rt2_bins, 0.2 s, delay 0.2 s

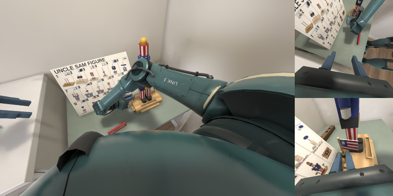R 500 -141 79, 29 -87 -39, -95 -32 1, 13. L 461 250 283, 10 -56 -82, -99 -16 -1, 51. Base. Head -29 52. Camera 95 -36 576, 54 -30 -78, -48 -88 0

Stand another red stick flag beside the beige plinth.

0 128 128 128 128 128 128 198 128 128 128 128 128 128 137 128 128 128 128 128
